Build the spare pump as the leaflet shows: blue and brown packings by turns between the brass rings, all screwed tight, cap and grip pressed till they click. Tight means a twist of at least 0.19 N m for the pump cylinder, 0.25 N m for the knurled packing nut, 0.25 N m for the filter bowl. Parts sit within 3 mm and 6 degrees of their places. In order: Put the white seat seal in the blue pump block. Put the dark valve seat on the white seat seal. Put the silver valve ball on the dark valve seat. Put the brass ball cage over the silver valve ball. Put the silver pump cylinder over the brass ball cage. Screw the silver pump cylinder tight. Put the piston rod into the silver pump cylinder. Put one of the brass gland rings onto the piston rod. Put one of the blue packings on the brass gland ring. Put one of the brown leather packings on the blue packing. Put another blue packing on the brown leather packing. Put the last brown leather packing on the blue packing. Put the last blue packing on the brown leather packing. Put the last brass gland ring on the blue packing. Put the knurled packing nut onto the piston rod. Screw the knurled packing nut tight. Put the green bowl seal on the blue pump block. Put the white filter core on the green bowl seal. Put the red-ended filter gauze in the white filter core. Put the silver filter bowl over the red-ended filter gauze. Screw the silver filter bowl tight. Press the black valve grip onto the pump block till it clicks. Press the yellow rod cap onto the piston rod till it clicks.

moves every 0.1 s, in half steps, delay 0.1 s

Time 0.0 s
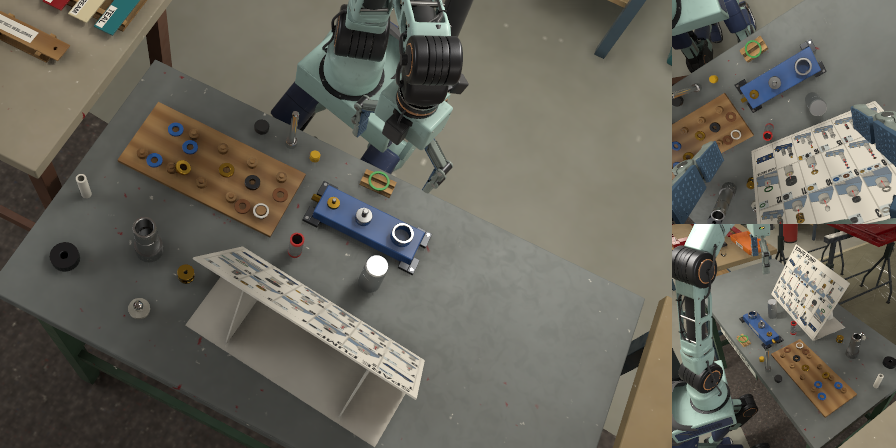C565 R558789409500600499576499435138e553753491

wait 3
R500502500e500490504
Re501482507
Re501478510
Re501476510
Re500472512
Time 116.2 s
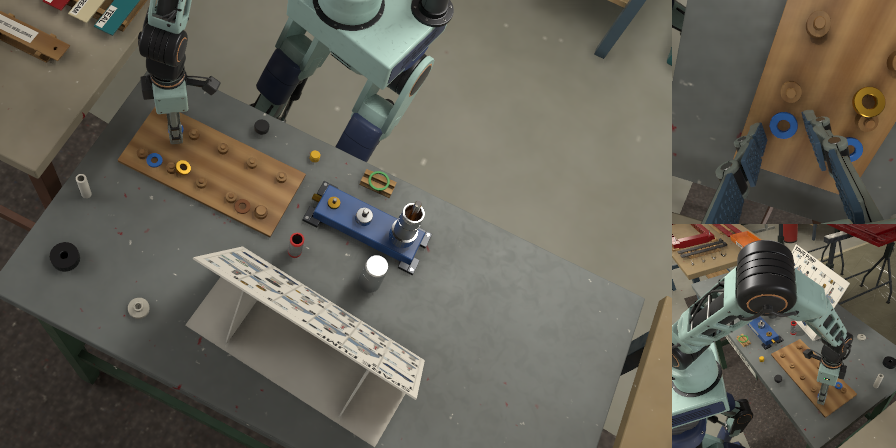C565 R458866464500600500518500402046e481727515

R500504500
hold
hold
R501504503500502500476
hold
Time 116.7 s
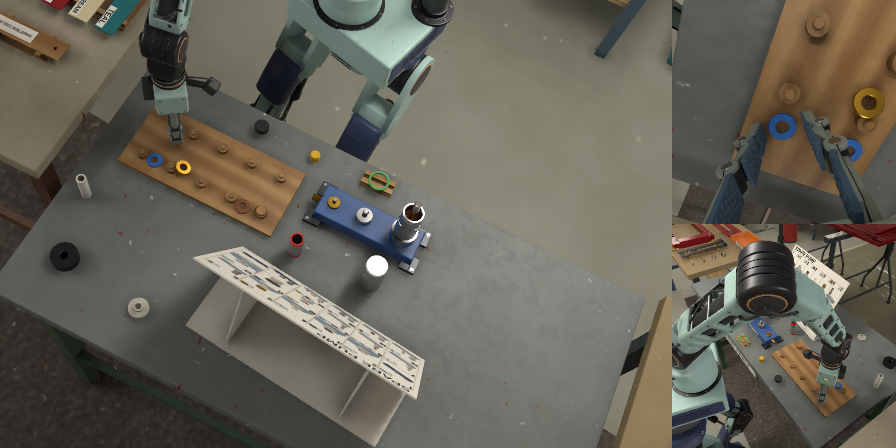C565 R459866463500600500519500402045e481728515

hold
R499504502
hold
hold
R499494502
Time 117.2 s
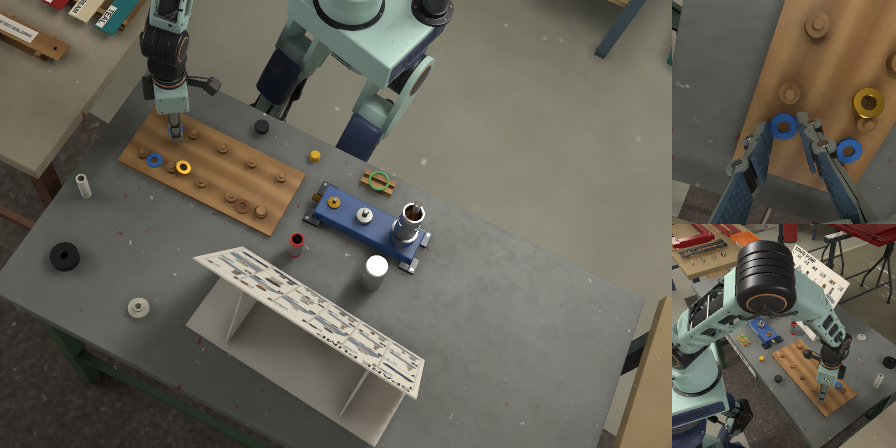C565 R459866463500600499518499402030e481727515

R499478502
R506450497e524476518
R519420490500498500500e544460524
R536410486e557452516
R552412476503498499500e563452506
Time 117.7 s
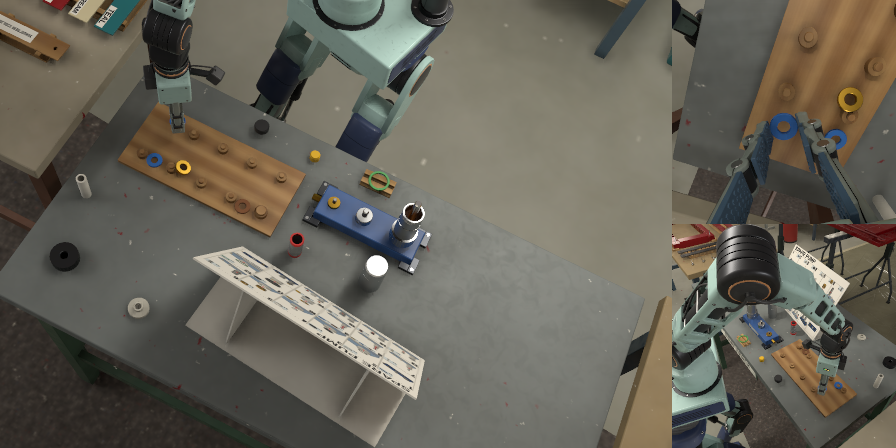C565 R461853462499600499518499402030e487722519

R566422468
R578432463501496498500
R585440458
R588448458
R591456457501498498500e551478487
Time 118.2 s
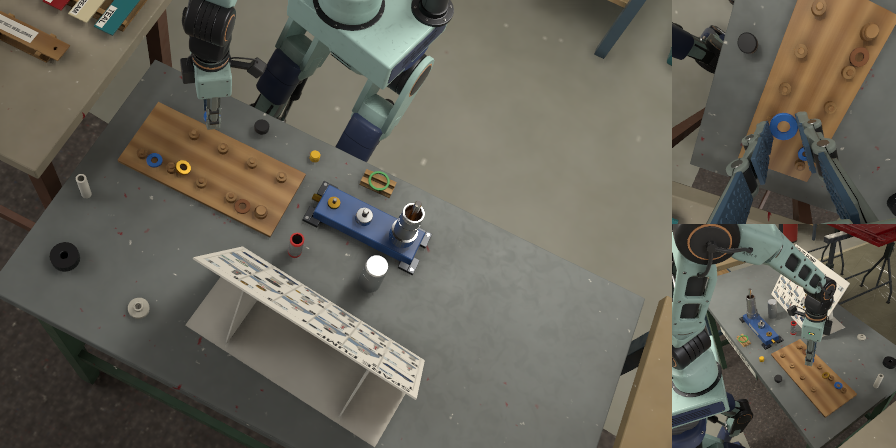C565 R481833453499600500520500402030e506710518

R594460454501496498500
R593464453499496497500
R594468452499496497500
R595470453
R596474451500498500500e518498480
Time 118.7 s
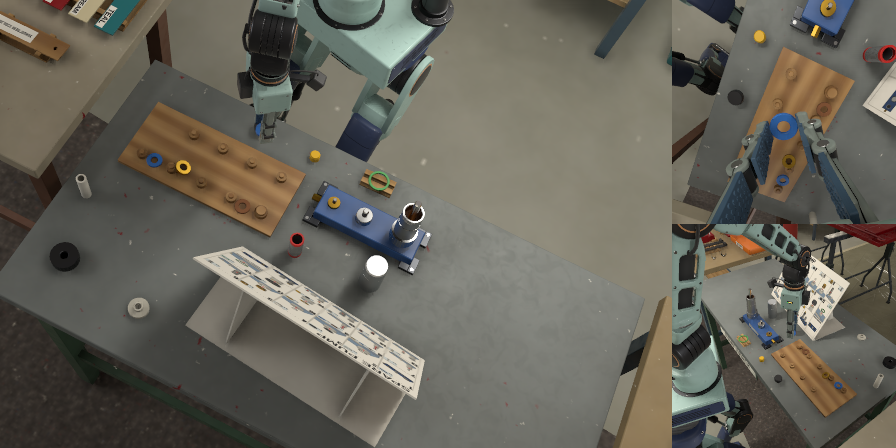C565 R507823440500600500524500403030e520705513

R598478452500496500500e504502477
R595480453499496497500
R597480449499496497500
R597484449
R599486450498498499500
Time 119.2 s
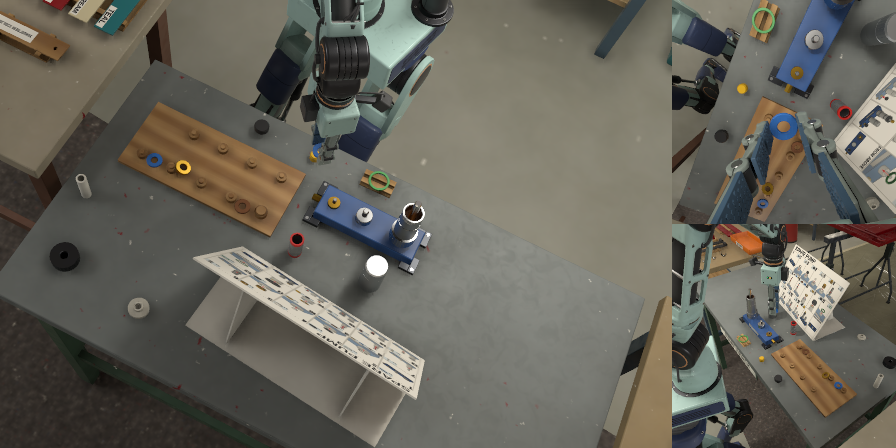C565 R536816426500600501526501404030e522706502

R596488451498496499500e493518443
R599490450e493522434
R597494449498498499500e502524430
R596498451e512526429
R593502453498498499500e519530428
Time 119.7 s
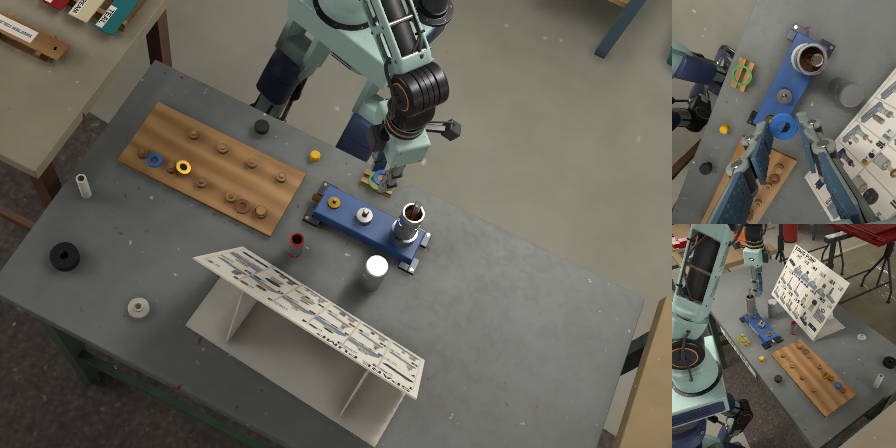C565 R561814414500600501528501404030e522711488

R580508460e522528441
R554514473498498499500e516520459
R528512486
hold
hold
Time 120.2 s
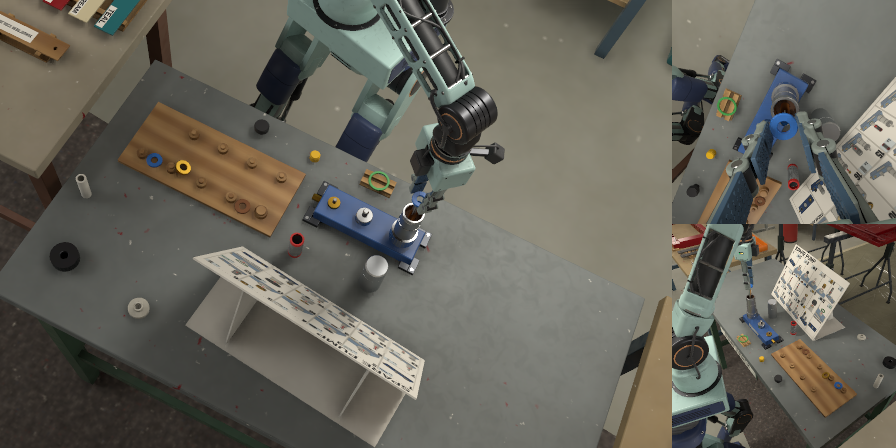C565 R577817406500600500530501405030e527717473

hold
R500500500
R501506498
R500518500
R500528500
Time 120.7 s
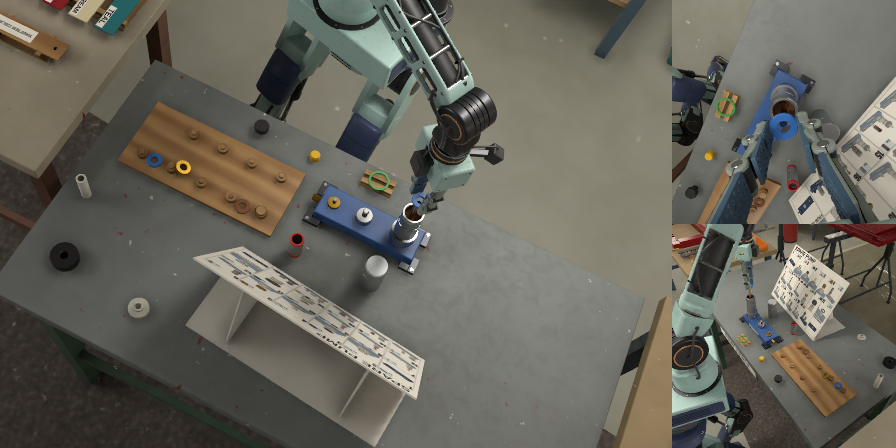C565 R576818406500600500530500404030e527717473

R500536500498500499500
R500540500
R498538499
R500532500
R500522500
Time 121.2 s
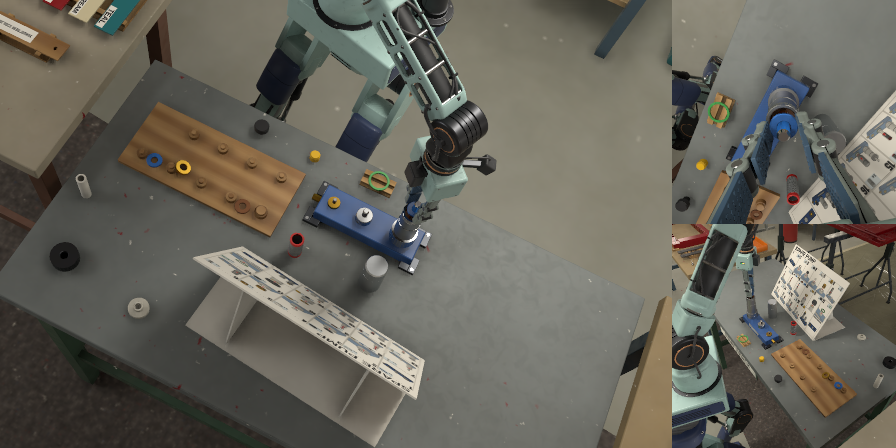C565 R576827406500600500530500404030e527719470

R500514500
hold
hold
hold
R500500500500500500514
R500500500500500500510
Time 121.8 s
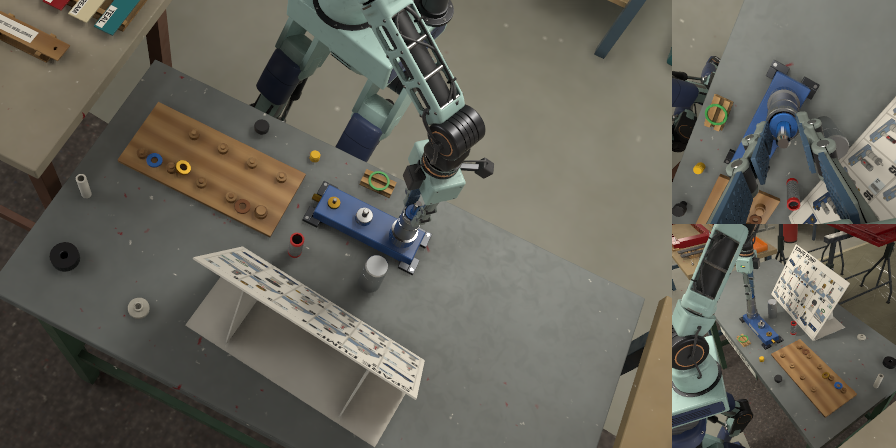C565 R576830406500600500530499404030e527720469

hold
hold
R500490500e493502501
R500474500
R497452501
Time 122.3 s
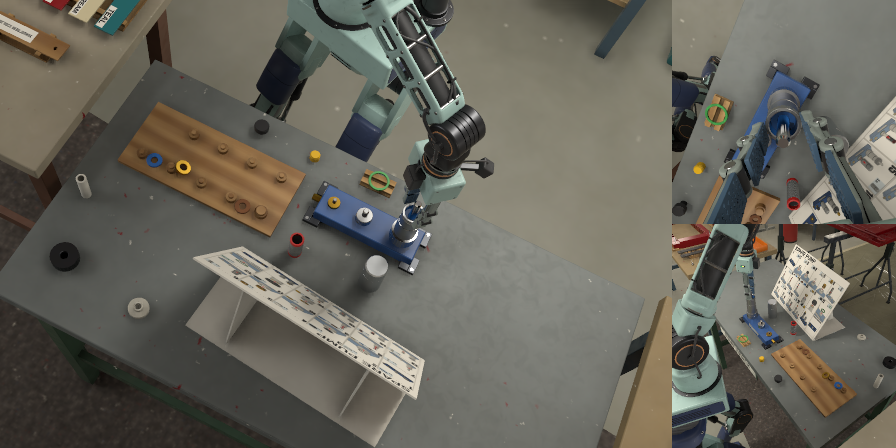C565 R577829406500600500530500405040e526720469

R495430502500502500500
R472430505500506500504
R435454514502512501500
R404482520503518499500e472478553
R395504519501522498500e468484549
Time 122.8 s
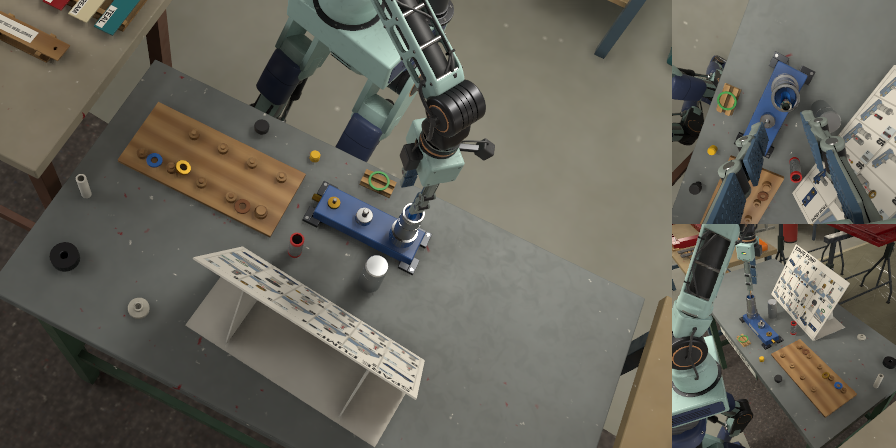C565 R566814408500600499523499403044e523713482

R397518520502526501500e475488541
R396528522502528501500e479492534
R400534519502528501500e478496527
R400536519501530503500e478500520
R402540519499530502500
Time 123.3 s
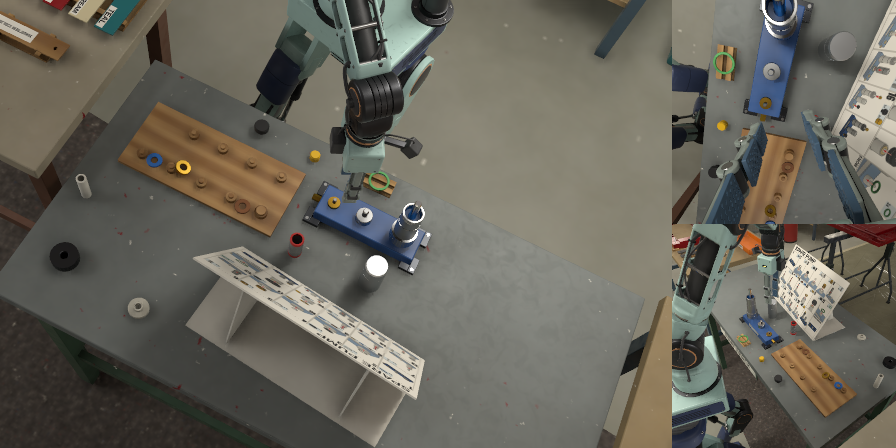C565 R541819413501600500501500400044e518711490

R402546519500530500500
R405550518500530500500
R411554516501528503500
R415558517501526503500
R418564516499526502500
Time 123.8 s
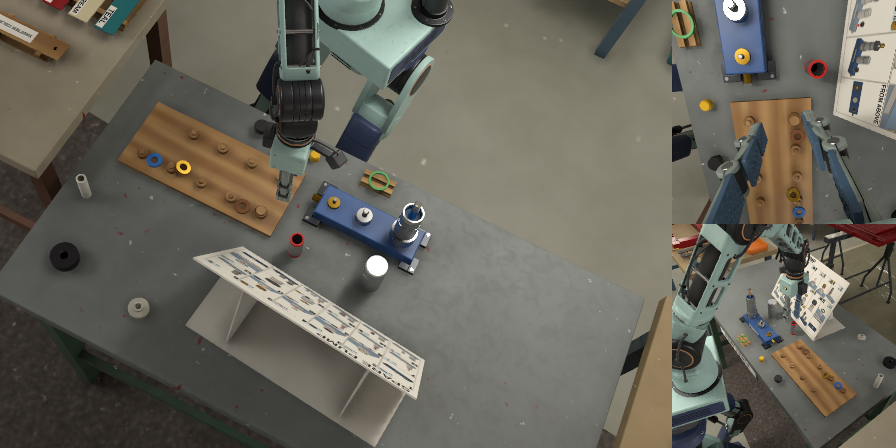C565 R514832418501600500473500404044e510714491

R426572514499524502500e455530486
R439578511499520502500
R457572508500514500500
R479554504499508502500
R493532501499504502500
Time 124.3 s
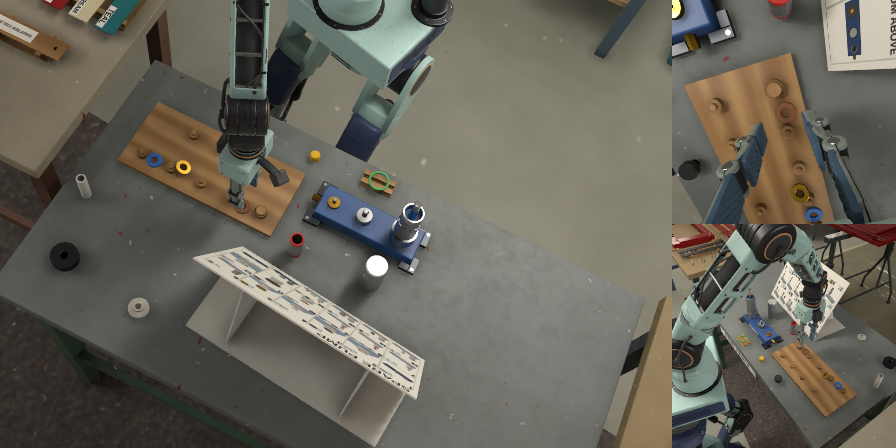C565 R496852421501600501454501411044e498722486

R500512500
hold
hold
hold
R503512499
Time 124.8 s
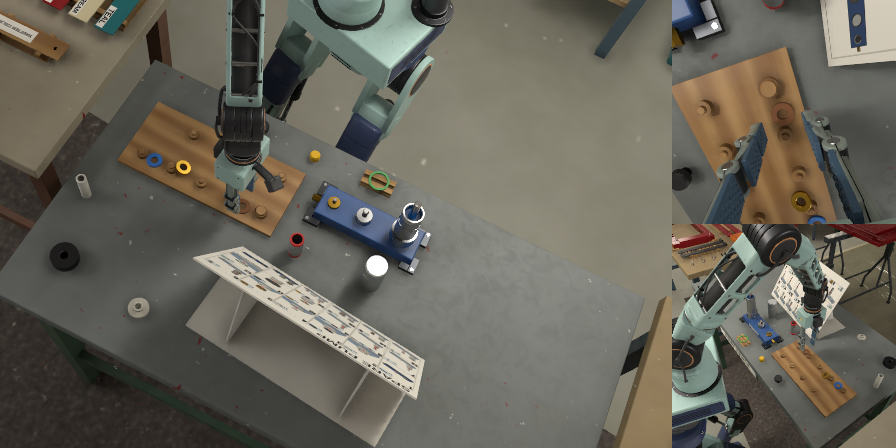C565 R495856421500600500453500412044e498724484

R505524498
R505534498
R504536497
R503530499
R500520500
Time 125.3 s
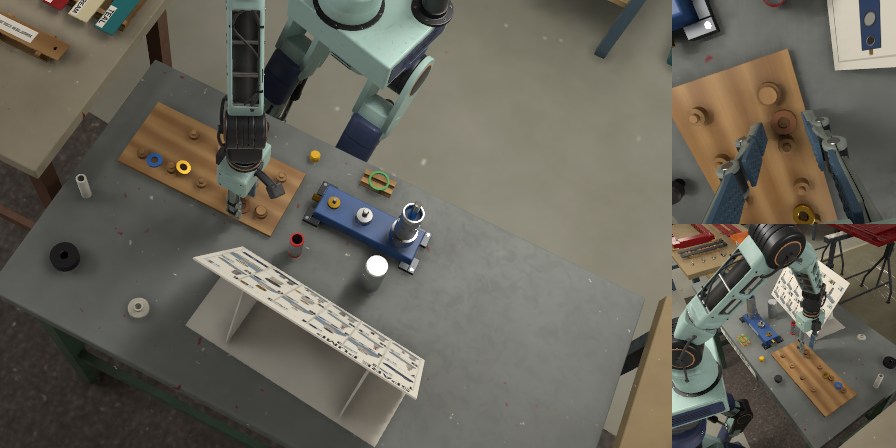C565 R496863421500600501453501412044e497727480

hold
R500502500
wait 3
R500502500
hold
hold
R500502500500502500477
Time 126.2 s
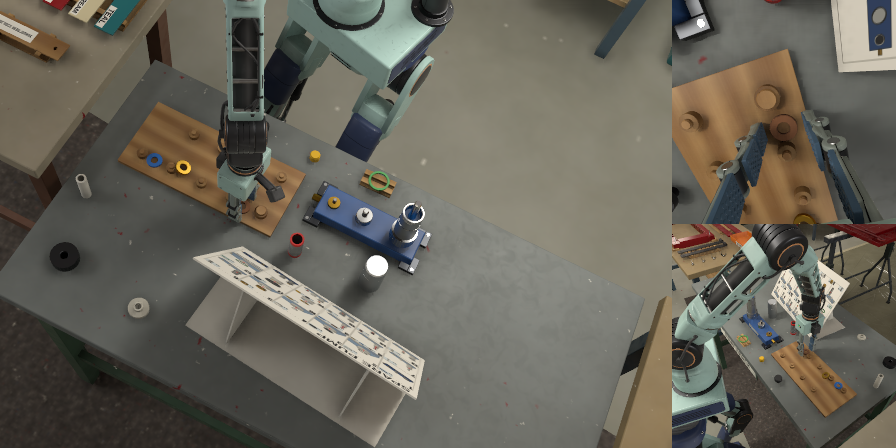C565 R496866421500600500453500412045e496729479

hold
R500502500500500500500
hold
hold
hold
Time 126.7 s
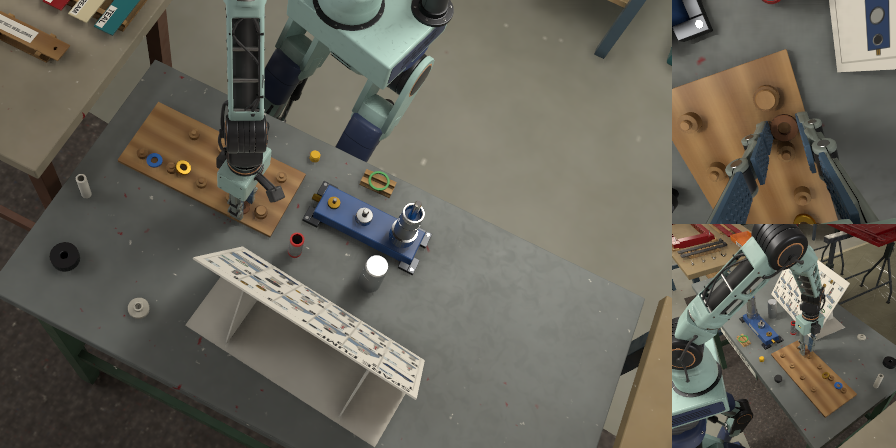C565 R496866421500600500452500412031e496728479

R501494503
R501478503e498492515
R504452497500496500500
R511426497500490500500
R523410497500484500500
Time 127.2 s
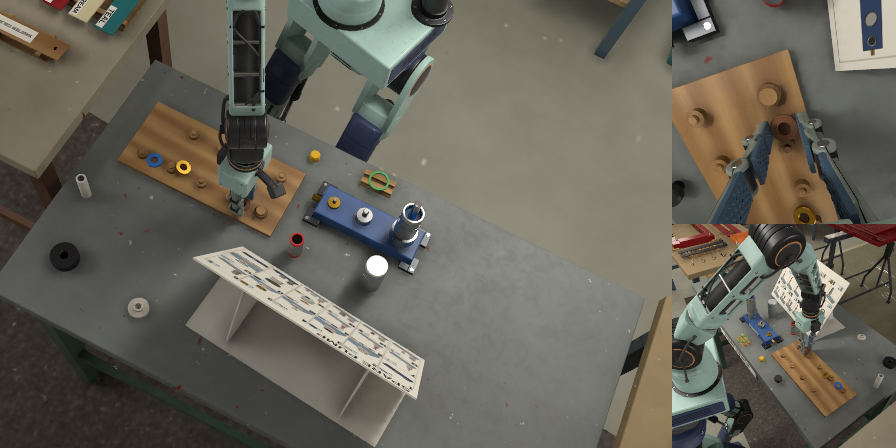C565 R496861421500600500453500412031e497726482

R535408494501482498500e531460538
R550412489503480499500e533466530
R562420487503476499500e536470522
R574430486501474498500e537474516
R581436486501474498500e535480511
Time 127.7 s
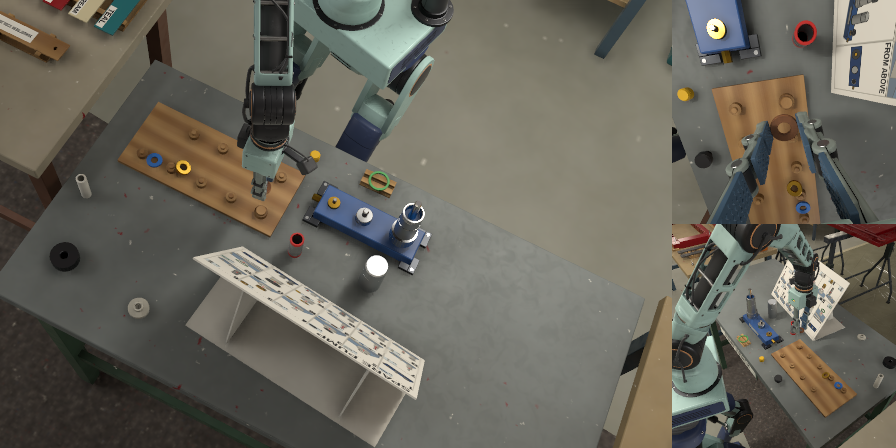C565 R507836419500600500469500405031e507715491

R585444483500472500500e533484502
R589452481500472500500e530490496
R593458481501472498500e526494490
R595462482501472498500e523498483
R595468482500474500500e519502479
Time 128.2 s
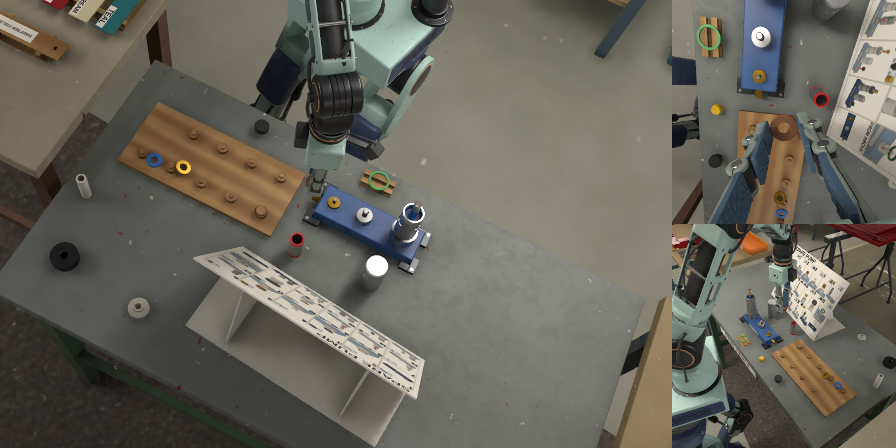C565 R531821415500600500495500400031e516711492

R599474480500474500500
R599480480501476498500
R599484480501478498500
R598490481498480499500
R598498481498482499500
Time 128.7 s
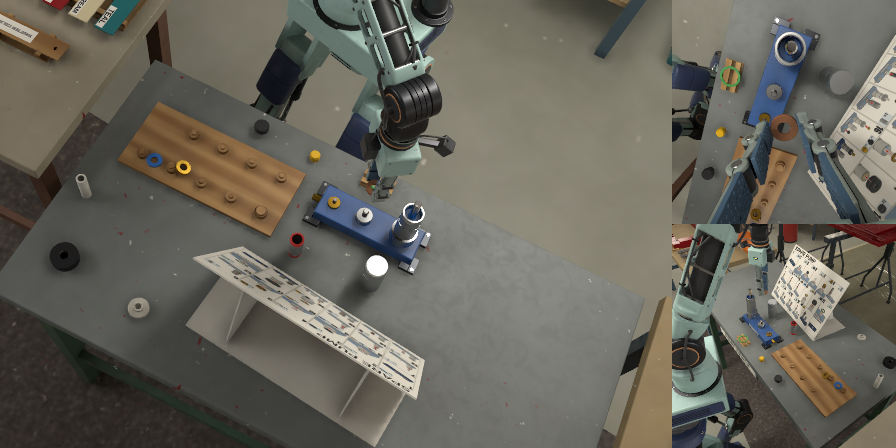C565 R561814409499600500521501402031e524713481

R580504483498486499500e516520454
R552512488501492498500e508518465
R525514496499496497500e504512481
R508508498e500504496
hold
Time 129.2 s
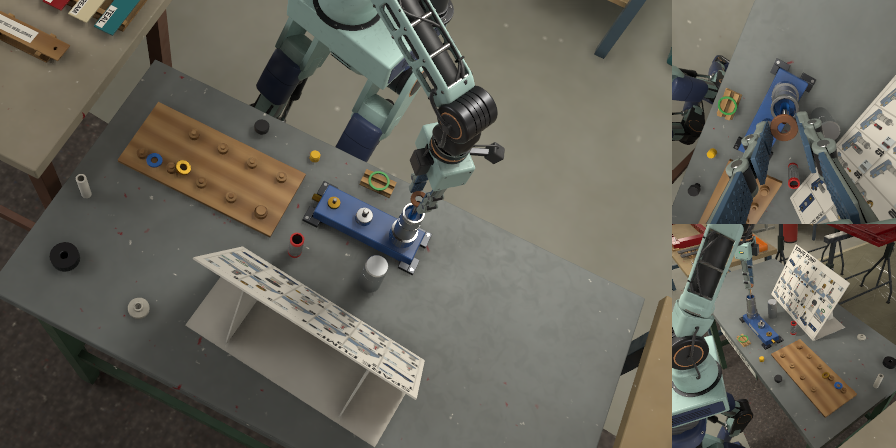C565 R577816406500600500530500405031e527717473

hold
hold
hold
R502510501
R503522502
R503534499
